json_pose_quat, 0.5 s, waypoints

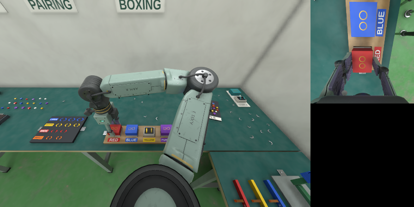R 519 208 49, 0 0 -100, -100 0 0, 49. Base. Head 0 45. Camera 237 0 506, 71 0 -71, 0 -100 0
{"arm": {"position": [0.519, 0.208, 0.049], "rotation": [0.003, 0.707, -0.707, 0.001], "gripper": 0.049}, "base": [0.000, 0.000, 0.000], "head": [-0.002, 0.785]}

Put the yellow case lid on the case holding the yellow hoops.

{"arm": {"position": [0.521, 0.204, 0.065], "gripper": 0.056}}
